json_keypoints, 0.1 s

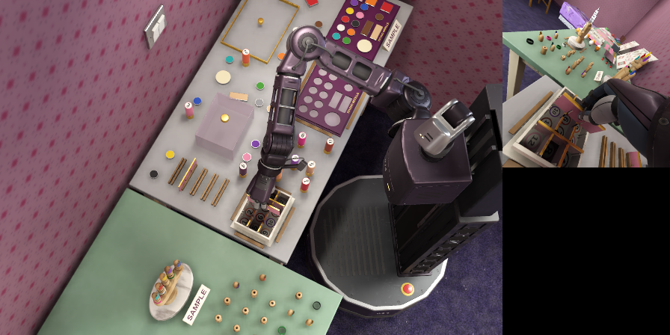R 451 30 99, -1 8 -100, 49 87 7, 0, tips 11 35 105, 19 46 105, 4 46 106, -8 36 47, -18 35 43. Base. Camera 540 567 1801, -3 -35 -94, -100 5 2
{"arm": {"points": [451.9, 20.4, 218.7, 445.8, 21.7, 98.4, 455.6, 39.1, 99.8], "thumb": [11.5, 35.5, 104.7], "index": [19.4, 46.5, 105.1], "middle": [4.1, 45.8, 105.6], "ring": [-8.3, 35.7, 47.0], "little": [-18.4, 34.9, 42.8]}, "base": [0.0, 0.0, 0.000]}

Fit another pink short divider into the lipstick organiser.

{"arm": {"points": [450.8, 20.5, 217.3, 444.7, 21.9, 97.0, 454.3, 39.4, 98.4], "thumb": [12.0, 51.5, 98.0], "index": [18.1, 39.7, 102.6], "middle": [4.3, 37.8, 101.9], "ring": [-8.4, 35.4, 47.2], "little": [-18.1, 34.9, 42.7]}, "base": [0.1, 0.0, 0.000]}
